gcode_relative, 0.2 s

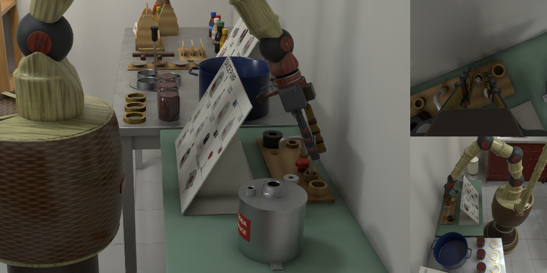R 681 20 900, 39 -9 -92, -22 -97 1, 24. Camera 462 -1364 1510, -4 92 -39, 100 4 1

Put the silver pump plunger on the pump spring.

G91 G1 X0.0 Y0.0 Z0.0 A0.0 B0.0 C0.0 S7.4
